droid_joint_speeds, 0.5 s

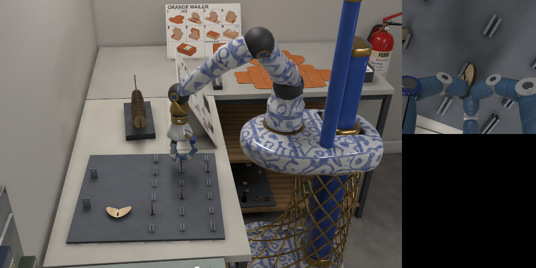R joints -55 42 -51 114 55 50 -27, 465 138 61, 0 13 -99, 100 -4 0, 2, tips 0 -10 132, 6 6 130, -5 6 131. Torso joints 580. Base. Camera 518 1509 1030, -8 -84 -53, -100 9 1

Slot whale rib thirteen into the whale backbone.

[-0.13, -0.13, -0.19, -0.05, -0.18, 0.16, 0.15, 0.91, 0.000, 0.000, 0.000, 0.000, 0.000, 0.000, 0.000, 0.000, 0.000, -0.001, 0.000, 0.000, 0.000]
